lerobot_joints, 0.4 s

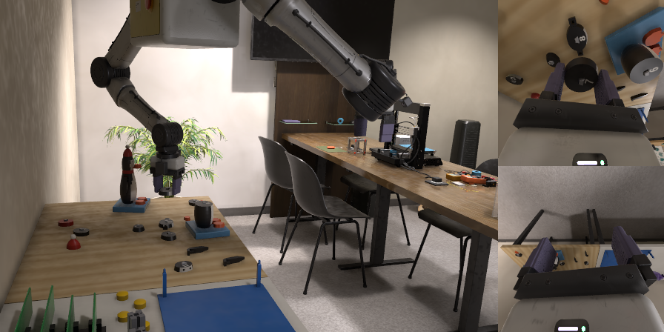R joints 46 20 -56 87 48 -100 51, 536 -103 1136, 0 0 -100, 0 -100 0, 94. L joints -30 50 -51 119 2 -63 -71, 46 256 927, 0 0 -100, 70 -72 0, 51. Torso joints 652. Base. Camera -377 -1110 1323, 45 87 -22, 89 -45 4
{"right_j1.pos": 46.3, "right_j2.pos": 20.3, "right_j3.pos": -56.4, "right_j4.pos": 87.2, "right_j5.pos": 48.1, "right_j6.pos": -99.8, "right_j7.pos": 50.7, "right_grip.pos": 100, "left_j1.pos": -29.8, "left_j2.pos": 49.9, "left_j3.pos": -50.9, "left_j4.pos": 119.2, "left_j5.pos": 2.1, "left_j6.pos": -63.4, "left_j7.pos": -70.6, "left_grip.pos": 54, "t1.pos": 652.3, "forward.pos": 0.0, "left.pos": 0.0, "turn_left.pos": 0.0}

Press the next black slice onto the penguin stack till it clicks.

{"right_j1.pos": 46.2, "right_j2.pos": 20.2, "right_j3.pos": -56.4, "right_j4.pos": 87.0, "right_j5.pos": 48.1, "right_j6.pos": -99.6, "right_j7.pos": 50.7, "right_grip.pos": 100, "left_j1.pos": -26.1, "left_j2.pos": 33.1, "left_j3.pos": -40.3, "left_j4.pos": 119.3, "left_j5.pos": 5.5, "left_j6.pos": -78.6, "left_j7.pos": -51.4, "left_grip.pos": 44, "t1.pos": 653.5, "forward.pos": 0.0, "left.pos": -0.1, "turn_left.pos": 0.0}
